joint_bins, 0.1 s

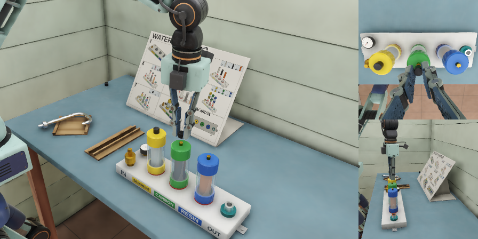R joints 15 32 -49 94 26 66 -85, 355 -384 1052, 0 0 -100, 26 -97 0, 15. Torso joints 377. Base. Camera -163 -768 1471, 68 52 -52, 63 -78 4

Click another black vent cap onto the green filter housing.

128 128 128 129 128 127 128 15 128 128 128 128
